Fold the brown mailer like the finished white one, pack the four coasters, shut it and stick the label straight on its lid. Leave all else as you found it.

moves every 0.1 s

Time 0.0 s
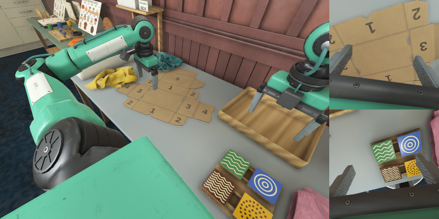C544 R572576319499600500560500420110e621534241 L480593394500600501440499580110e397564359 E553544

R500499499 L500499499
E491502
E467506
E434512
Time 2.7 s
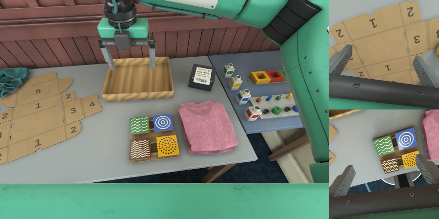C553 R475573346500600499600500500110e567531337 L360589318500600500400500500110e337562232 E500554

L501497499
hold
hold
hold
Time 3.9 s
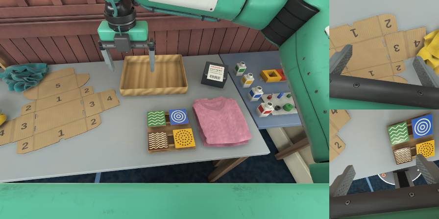C553 R475574346500600499600500500110e569531338 L360590318499600500400499500110e340562233 E500554

B468547510
B466551511
B464553512
B462555512
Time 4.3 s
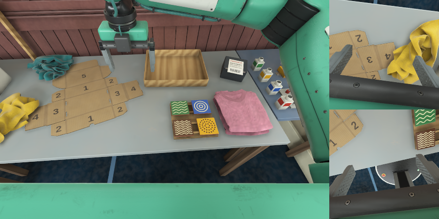C553 R475574346500600499600500500110e570531339 L360590318500600500400500500110e341562234 E500554

B462556512
B463556512
B464554512
B465551511
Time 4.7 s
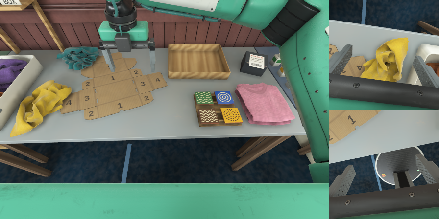C553 R476574346500600499600500500110e571532339 L360590318500600500400500500110e341562234 E500554

B467548510
B471544510
R502499499 B474538509
B478532507
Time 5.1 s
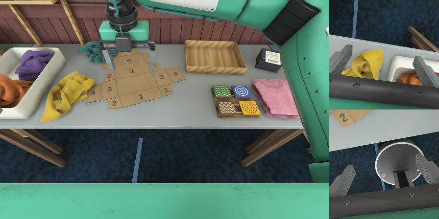C553 R476574346500600499600500500110e570532339 L361590318500600500400500500110e340562234 E500554

B483526505
B488518504
B493510503
hold
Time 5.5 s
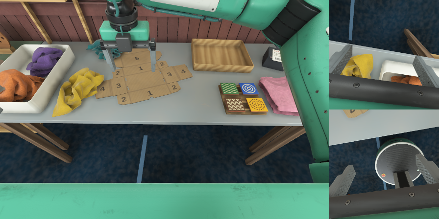C553 R476574347500600499600500500110e568532338 L361590319500600500400500500110e338562233 E500554

hold
hold
hold
hold
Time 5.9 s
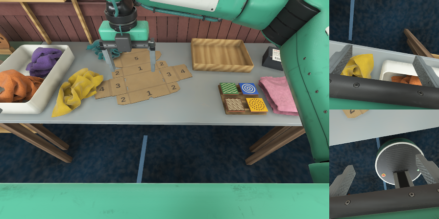C553 R475574346500600499600500500110e567532337 L360590318500600500400500500110e337562231 E500554

hold
hold
hold
hold
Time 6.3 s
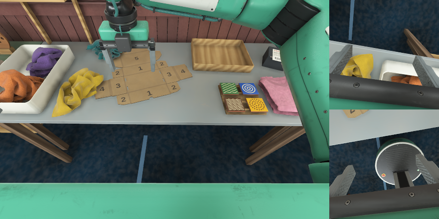C553 R476574346500600499600500500110e567531337 L360590318500600500400500500110e337562231 E500554

hold
L500500499
L500501499500499500500
L501502499501498500500
L501502500501498500500
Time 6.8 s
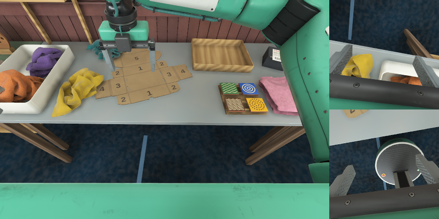C553 R475574346500600499600500500110e567532337 L360591318500600500400500499110e338562231 E500554

L501503500501498499500e501505503
L500504501501498499500e501508503
L500505501501497499500e501506503
L501506501501496499500e500504500
